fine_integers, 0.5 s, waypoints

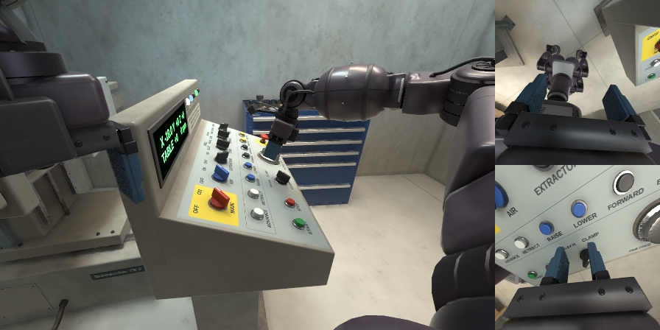R 566 -557 1022, 24 25 -94, 47 -88 -11, 34. L 453 -77 1160, 0 0 -100, 0 -100 0, 94. Camera 249 -70 1273, 57 -68 -45, -77 -64 0
56615,-55722,102198,-28418,-6793,-4359,3396,45267,-7703,116018,-31414,-9,-1,9400

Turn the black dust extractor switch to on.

64081,-50007,105517,-23580,-19424,-5292,3396,45271,-7682,116030,-31417,-13,-1,9400
